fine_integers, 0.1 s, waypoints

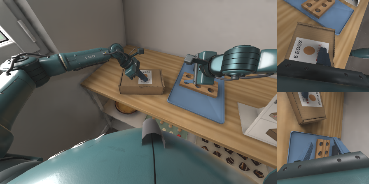R 487 -178 1020, 68 17 -71, 72 3 69, 69. L 520 13 929, 1 -68 -74, -100 -2 0, 0. Base. Head 6 50. Camera 105 8 1311, 64 7 -77, 10 -99 0
48652,-17823,101959,17292,19101,8777,6932,52035,1319,92864,18057,-17760,7034,0,0,0,0,1034,8743

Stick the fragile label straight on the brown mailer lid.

48723,-17827,101915,17200,19113,8737,6932,51828,3308,96864,18093,-17786,6935,4000,9,-7,0,1136,8711
